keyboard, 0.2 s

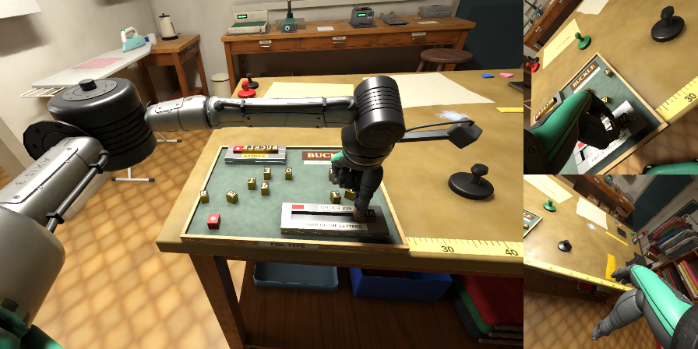R 528 57 41, 0 100 0, 43 0 90, 96, tips 15 -12 123, 21 106 124, 4 106 125, -13 107 122, -28 104 102. L 157 344 321, -3 98 -21, -23 -21 -95, 7, tips 16 -31 124, 15 -62 125, 7 -45 62, -10 -43 56, -22 -42 51. Base. Head 26 31. Camera 399, -4 62 78, 100 7 0

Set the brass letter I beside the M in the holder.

L> f1 w2 x7
